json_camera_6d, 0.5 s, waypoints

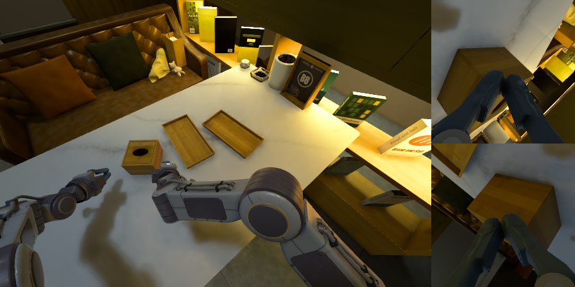R -178 82 574, -37 -23 90, -15 97 18, 0. L -381 103 559, 2 -28 96, -27 -93 -26, 0. Base. Camera 1370, 0 -56 -83
{"right": {"position": [-0.178, 0.082, 0.574], "rotation": [0.916, 0.068, 0.395, -0.152, 0.971, 0.185], "gripper": 0.000}, "left": {"position": [-0.381, 0.103, 0.559], "rotation": [-0.963, 0.253, 0.092, -0.268, -0.927, -0.263], "gripper": 0.000}, "base": [0.000, 0.000, 0.000]}

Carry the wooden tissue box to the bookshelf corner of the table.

{"right": {"position": [-0.194, 0.054, 0.628], "rotation": [0.854, -0.198, 0.481, 0.009, 0.930, 0.367], "gripper": 0.000}, "left": {"position": [-0.374, 0.060, 0.622], "rotation": [-0.988, -0.032, 0.148, -0.024, -0.932, -0.362], "gripper": 0.000}, "base": [0.000, 0.000, 0.000]}
